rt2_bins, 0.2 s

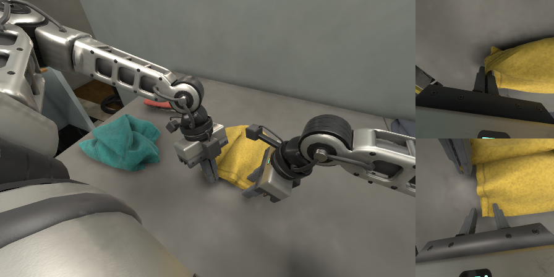R 337 85 801, -7 37 -93, 98 19 0, 35. L 301 173 809, -9 -36 -93, 97 -24 0, 3. Base. Head 36 46. Camera 106 47 1181, 57 41 -72, 58 -81 0

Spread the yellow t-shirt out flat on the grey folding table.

0 128 128 127 128 128 128 180 128 128 128 128 128 128 255 128 128 128 128 128
